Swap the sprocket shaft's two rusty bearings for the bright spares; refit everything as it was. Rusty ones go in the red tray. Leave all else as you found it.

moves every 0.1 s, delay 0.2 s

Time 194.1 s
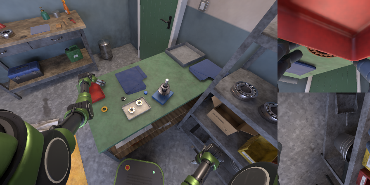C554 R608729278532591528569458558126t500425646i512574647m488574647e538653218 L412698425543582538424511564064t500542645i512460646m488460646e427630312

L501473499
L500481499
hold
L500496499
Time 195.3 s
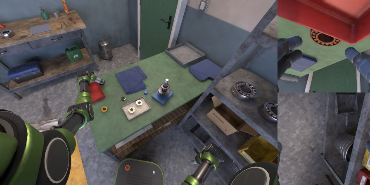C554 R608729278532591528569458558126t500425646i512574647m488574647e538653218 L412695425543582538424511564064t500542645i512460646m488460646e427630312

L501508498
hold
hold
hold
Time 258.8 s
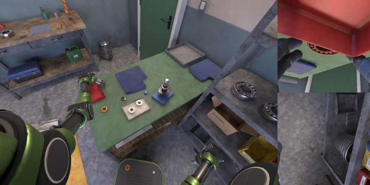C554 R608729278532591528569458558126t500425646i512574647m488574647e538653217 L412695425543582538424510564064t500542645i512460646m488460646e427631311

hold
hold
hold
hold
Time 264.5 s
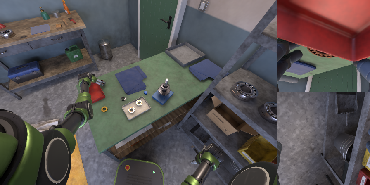C554 R608729278532591528569458558126t500425646i512574647m488574647e538653218 L412699425544582538424511564064t500541645i512460646m488460646e427629313

L500473499
L501473499
L501481498
L501489499
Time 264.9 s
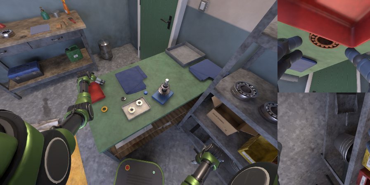C554 R608729278532591528569458558126t500425646i512574647m488574647e538653218 L412691425544582538424511564064t500542645i512460646m488460646e427631311

hold
hold
hold
L501505499
L501512499
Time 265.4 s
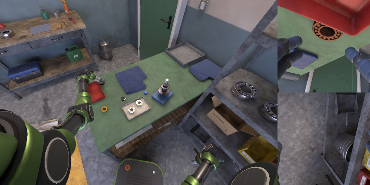C554 R608729278532591528569458558126t500425646i512574647m488574647e538653218 L412690425544582537424511564064t500542645i512460646m488460646e427631310

L501518499
L500520499
L500518499
L500514499
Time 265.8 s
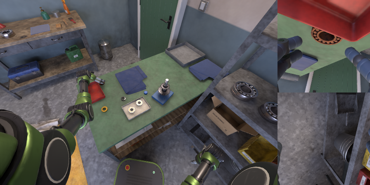C554 R608729278532591528569458558126t500425646i512574647m488574647e538653218 L412695425544582537424511564064t500542645i512460646m488460646e427630312

L501508499500499501500
hold
hold
L500499498500500500500
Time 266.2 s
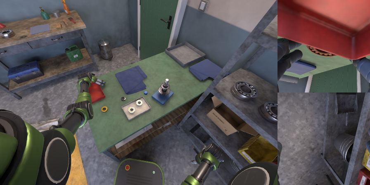C554 R608729278532591528569458558126t500425646i512574647m488574647e538653218 L412699425543582538424511564064t500542645i512460646m488460646e427629312

hold
hold
hold
L501490499
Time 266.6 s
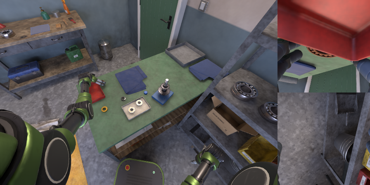C554 R608729278532591528569458558126t500425646i512574647m488574647e538653218 L412699425543582538424511564064t500542645i512460646m488460646e427629312

L501481499
L501473499
L501474499
L501481499
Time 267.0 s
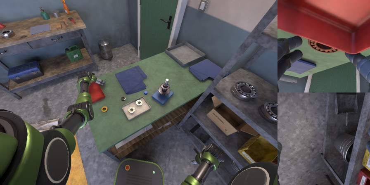C554 R608729278532591528569458558126t500425646i512574647m488574647e538653217 L412693425543582538424511564065t500542645i512460646m488460646e427631311

L500489499
hold
hold
hold
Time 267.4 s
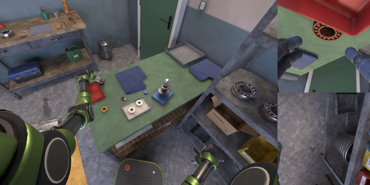C554 R608729278532591528569458558126t500425646i512574647m488574647e538653218 L412690425543582538424511564065t500542645i512460646m488460646e428631310

L500505499
L500512499
L501518499
L501520499
L501518499
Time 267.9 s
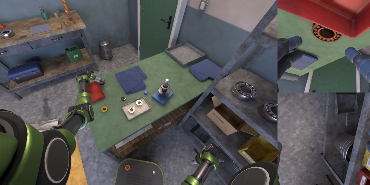C554 R608729278532591528569458558126t500425646i512574647m488574647e538653218 L412692425543582538424511564065t500542645i512460646m488460646e427631311

L500514499
hold
L500503499
hold
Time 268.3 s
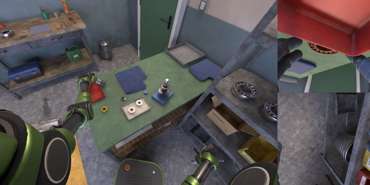C554 R608729278532591528569458558126t500425646i512574647m488574647e538653217 L412698425543582538424511564065t500542645i512460646m488460646e427629312

hold
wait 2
L501490499
L501481499
L501473499
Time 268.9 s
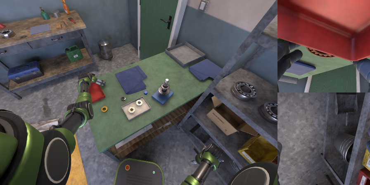C554 R608729278532591528569458558126t500425646i512574647m488574647e538653218 L412699425543582538424511564064t500542645i512460646m488460646e427629312

L501473498
L500481498
L500489499
hold
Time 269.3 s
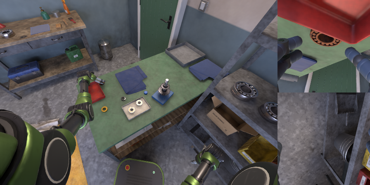C554 R608729278532591528569458558126t500425646i512574647m488574647e538653218 L412691425543582538424511564064t500542645i512460646m488460646e428631310

hold
hold
hold
L501505499
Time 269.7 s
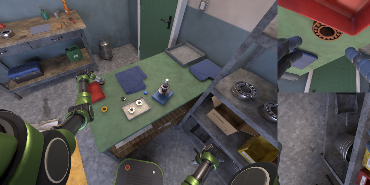C554 R608729278532591528569458558126t500425646i512574647m488574647e538653217 L412690425543582538424511564064t500542645i512460646m488460646e428631310

L501512499
L501519499
L500520499
L500517499
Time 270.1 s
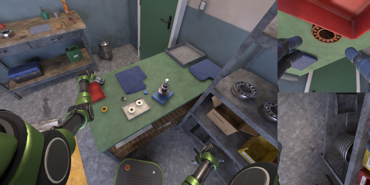C554 R608729278532591528569458558126t500425646i512574647m488574647e538653218 L412693425543582538424511564064t500542645i512460646m488460646e427631311

L500513499
L501508498
hold
hold
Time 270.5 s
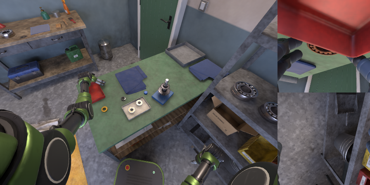C554 R608729278532591528569458558126t500425646i512574647m488574647e538653218 L412699425543582538424511564064t500542645i512460646m488460646e427629312

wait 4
L501500499t500499500
hold
hold
hold
L501491499
L501481499
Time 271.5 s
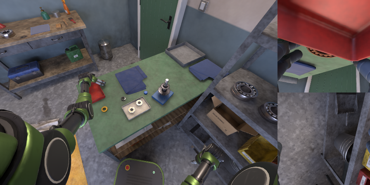C554 R608729278532591528569458558126t500425646i512574647m488574647e538653218 L412699425543582538424511564064t500542645i512460646m488460646e427629313

L500474499
L500473499
L500481498
L500488499
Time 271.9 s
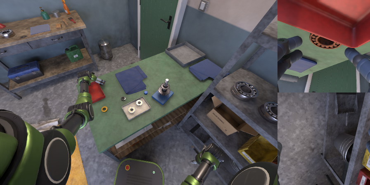C554 R608729278532591528569458558126t500425646i512574647m488574647e538653218 L412692425543582538424511564064t500541645i512460646m488460646e428631311

hold
hold
hold
hold
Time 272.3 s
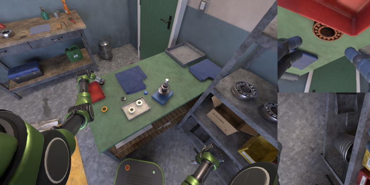C554 R608729278532591528569458558126t500425646i512574647m488574647e538653218 L412690425543582538424511564064t500541645i512460646m488460646e428631310

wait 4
L500505499501501500500
L500512499
L500518499
L501520499
L501517498
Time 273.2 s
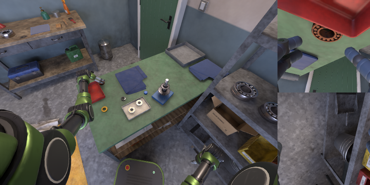C554 R608729278532591528569458558126t500425646i512574647m488574647e538653218 L412693425544582538424511564064t500541645i512460646m488460646e427631311

L501513498
L501508498
hold
hold
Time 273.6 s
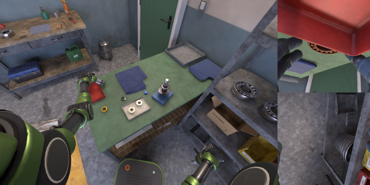C554 R608729278532591528569458558126t500425646i512574647m488574647e538653217 L412698425544582538424511564064t500541645i512460646m488460646e427630312

L500499499
Lt500501500
hold
L500494499
L500485499
L500477499
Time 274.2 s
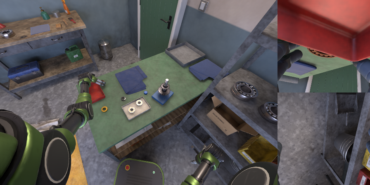C554 R608729278532591528569458558126t500425646i512574647m488574647e538653218 L412699425544582538424511564064t500541645i512460646m488460646e427630312

L501473499
L501477499
L501485499
hold
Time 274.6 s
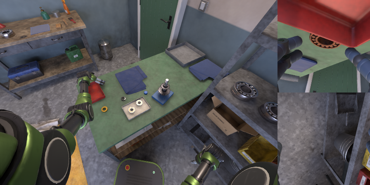C554 R608729278532591528569458558126t500425646i512574647m488574647e538653218 L412691425543582538424510564065t500542645i512460646m488460646e427631310

hold
hold
L501505499
L501512499
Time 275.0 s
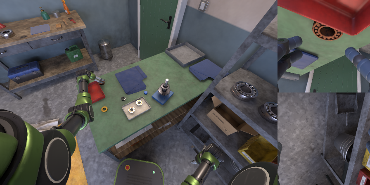C554 R608729278532591528569458558126t500425646i512574647m488574647e538653218 L412690425544582538424511564065t500542645i512460646m488460646e428632310

L501518499
L501520499
L500517499
L500513499
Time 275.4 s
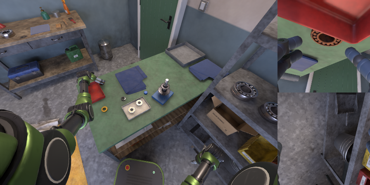C554 R608729278532591528569458558126t500425646i512574647m488574647e538653218 L413696425544582538424511564065t500542645i512460646m488460646e427631311

L500508499
hold
hold
hold
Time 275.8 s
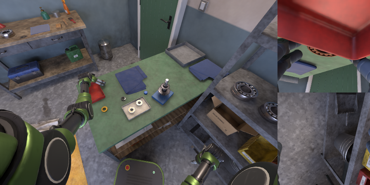C554 R608729278532591528569458558126t500425646i512574647m488574647e538653218 L412699425544582538424511564065t500542645i512460646m488460646e427630312

hold
L501490499
L501481499
L500473499
L500474498
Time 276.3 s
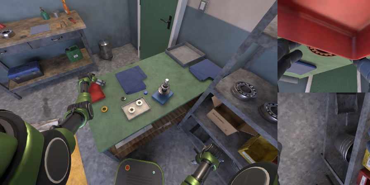C554 R608729278532591528569458558126t500425646i512574647m488574647e538653217 L413697425544582538424511564065t500542645i512460646m488460646e427630312

L500481498
hold
L501495499
hold
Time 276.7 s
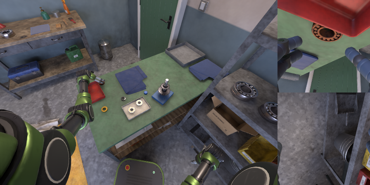C554 R608729278532591528569458558126t500425646i512574647m488574647e538653218 L412690425543582538424511564065t500542645i512460646m488460646e427632310

hold
hold
L500506499
L500513499500499500500
L500519499
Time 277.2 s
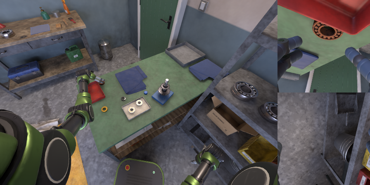C554 R608729278532591528569458558126t500425646i512574647m488574647e538653218 L413690425544582538424511564065t500542645i512460646m488460646e428632310

L501520499
L501517499
L501513499
hold
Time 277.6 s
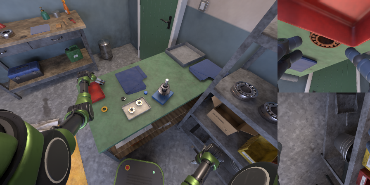C554 R608729278532591528569458558126t500425646i512574647m488574647e538653218 L413697425543582538424511564065t500542645i512460646m488460646e427630312

L500503499
hold
hold
hold
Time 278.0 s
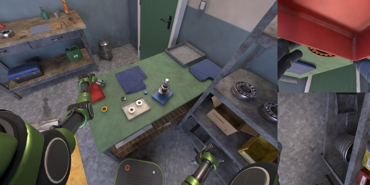C554 R608729278532591528569458558126t500425646i512574647m488574647e538653218 L412699425543582538424511564065t500542645i512460646m488460646e427630312

L500490499
L501481499
L501474499
L501474498
L501481498
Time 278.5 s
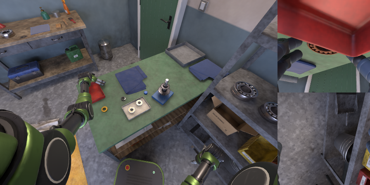C554 R608729278532591528569458558126t500425646i512574647m488574647e538653217 L412696425543582538424511564065t500542645i512460646m488460646e427631311

L500489499
hold
hold
L500498499
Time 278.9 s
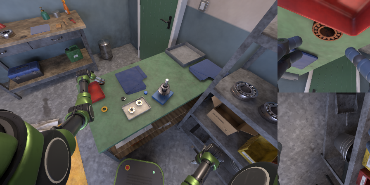C554 R608729278532591528569458558126t500425646i512574647m488574647e538653218 L412690425543582538424511564065t500542645i512460646m488460646e428632310

hold
L500502498
L500509498
L500516498
L500519499
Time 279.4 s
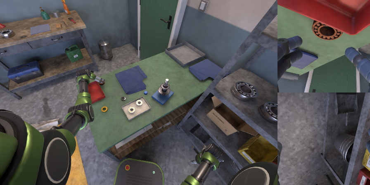C554 R608729278532591528569458558126t500425646i512574647m488574647e538653218 L412690425543582538424511564065t500542645i512460646m488460646e428631310

L500518499
L500515499
L500510499
hold
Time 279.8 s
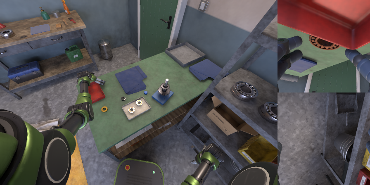C554 R608729278532591528569458558126t500425646i512574647m488574647e538653218 L412697425543582538424511564065t500542645i512460646m488460646e427630312

hold
L501500499
hold
hold
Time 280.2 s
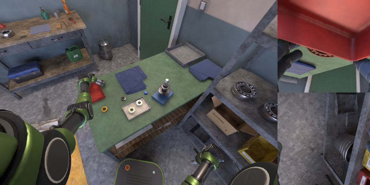C554 R608729278532591528569458558126t500425646i512574647m488574647e538653218 L412699425543582538424511564065t500542645i512460646m488460646e427630312

hold
hold
Lt500499500
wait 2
L501490498
L501481498
L501474499
L500474499
L500481499
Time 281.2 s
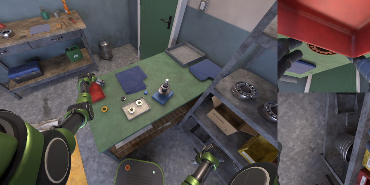C554 R608729278532591528569458558126t500425646i512574647m488574647e538653217 L412696424543582538424511564064t500541645i512460646m488460646e427631311

L500489499
hold
hold
hold
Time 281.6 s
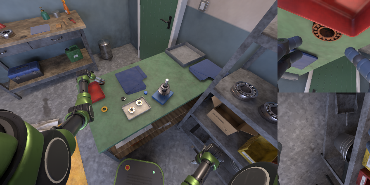C554 R608729278532591528569458558126t500425646i512574647m488574647e538653218 L412690425543582538424511564064t500541645i512460646m488460646e428632310

hold
hold
L500498499
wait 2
L501505499
L501512499500501501500
L501518499
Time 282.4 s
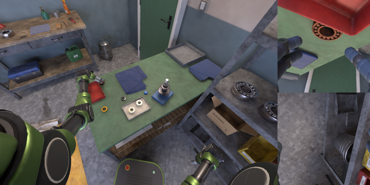C554 R608729278532591528569458558126t500425646i512574647m488574647e538653218 L412691425543582538424511564064t500541645i512460646m488460646e427632310

L501520499
L501517499500500500500
L501513498
L500508498
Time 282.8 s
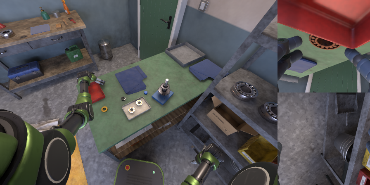C554 R608729278532591528569458558126t500425646i512574647m488574647e538653218 L412697425543582538424510564064t500541645i512460646m488460646e427630312

hold
hold
hold
Lt500501500
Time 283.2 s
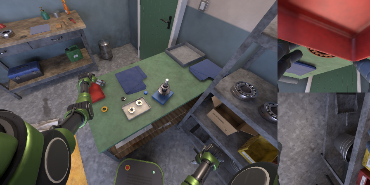C554 R608729278532591528569458558126t500425646i512574647m488574647e538653218 L412699425543582538424510564064t500541645i512460646m488460646e427630312

hold
L501494499
L501485499
L501477499
L501473499
L501477498
L500485499
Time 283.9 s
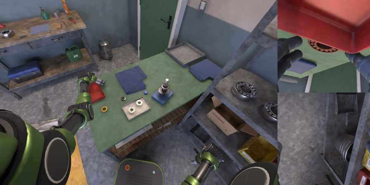C554 R608729278532591528569458558126t500425646i512574647m488574647e538653218 L412693424543582538424510564065t500542645i512460646m488460646e427631311

hold
hold
hold
hold
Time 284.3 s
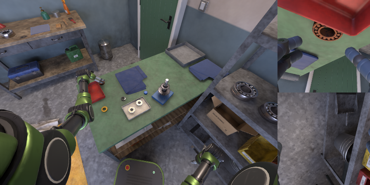C554 R608729278532591528569458558126t500425646i512574647m488574647e538653218 L412690425543582538424510564065t500542645i512460646m488460646e428632310

L501505499
L501512499
L501518499
L500520499
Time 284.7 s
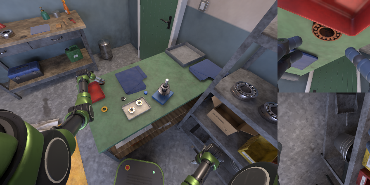C554 R608729278532591528569458558126t500425646i512574647m488574647e538653218 L412692425543582538424511564065t500542645i512460646m488460646e427631311

L500517499
L500513498
L500508498
hold
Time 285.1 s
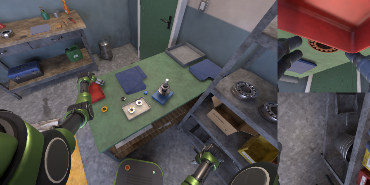C554 R608729278532591528569458558126t500425646i512574647m488574647e538653217 L412698425543582538424511564065t500542645i512460646m488460646e427630312

hold
hold
L501490499
L501481499
L501474499
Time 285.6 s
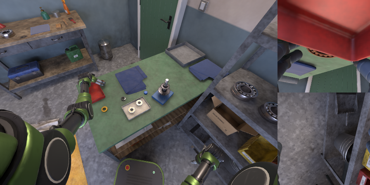C554 R608729278532591528569458558126t500425646i512574647m488574647e538653218 L412699424543582538424511564065t500542645i512460646m488460646e427630312

L501474499
L501481499
hold
hold
